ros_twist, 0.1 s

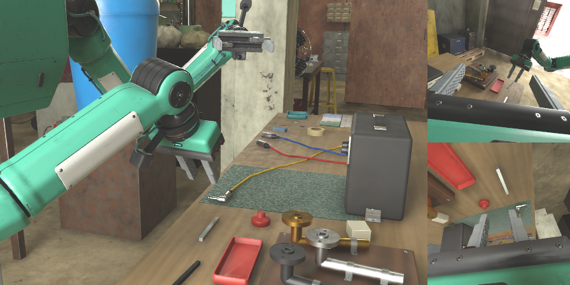R 523 51 139, 4 57 -82, -100 8 1, 34. L 474 382 341, 49 -87 -7, -87 -49 4, 110. Camera 863 -650 407, -40 88 -26, 91 41 0

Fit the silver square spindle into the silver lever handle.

right_twist: {linear: {x: -0.031, y: 0.114, z: -0.138}, angular: {x: -0.56, y: -0.08, z: 0.38}}
right_gripper: {position: 0.034}
left_twist: {linear: {x: 0.000, y: 0.000, z: 0.000}, angular: {x: 0.00, y: 0.00, z: 0.00}}
left_gripper: {position: 0.110}
